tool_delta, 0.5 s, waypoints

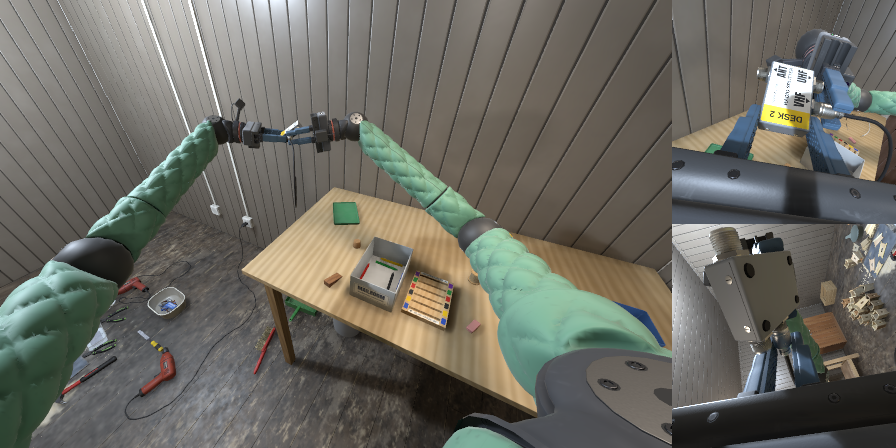R -142 237 768, -98 12 -14, 12 99 2, 17. L -179 247 820, 98 13 14, 14 0 -99, 50. Camera 687, 0 60 80, 100 0 0

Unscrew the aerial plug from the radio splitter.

R501497500454500501483 L512498496500454499490
